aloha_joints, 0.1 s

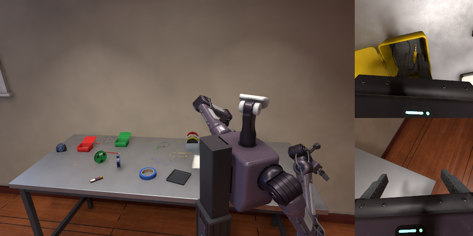R joints 27 8 -39 134 -12 -115 50, 454 -40 1004, 70 0 -71, 0 -100 0, 110. L joints 14 119 -49 97 -54 24 40, 279 621 848, 0 0 -100, -74 -67 0, 15. Torso joints 636. Base. Camera -533 -810 1733, 29 89 -36, 95 -32 -4
[0.251, 2.084, -0.860, 1.690, -0.951, 0.427, 0.707, 0.14, 0.463, 0.144, -0.675, 2.346, -0.215, -2.015, 0.876, 1.00, 0.636, 0.000, 0.000, 0.000]

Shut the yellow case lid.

[0.277, 2.135, -0.839, 1.707, -0.987, 0.462, 0.722, 0.14, 0.462, 0.144, -0.674, 2.347, -0.215, -2.015, 0.875, 1.00, 0.636, 0.000, 0.000, 0.000]
